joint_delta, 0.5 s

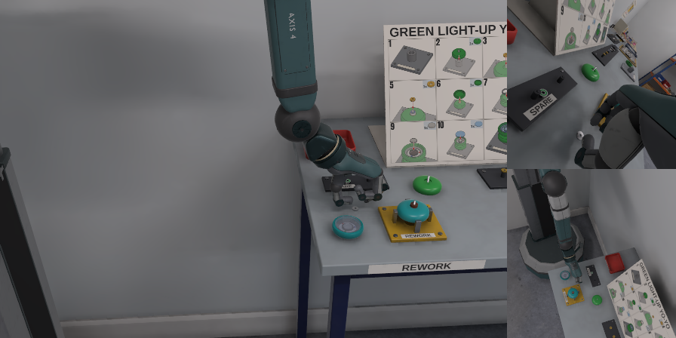R joints 3 97 77 -34 0, 592 -15 13, 5 -1 -100, 100 -5 5, 9, tips 17 30 105, 18 64 108, 7 44 74. Torso joints 938. Camera 263 -808 627, 14 83 -53, 98 -17 -2

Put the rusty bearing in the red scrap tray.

R535428496573502501t500499501i500500500m500500501
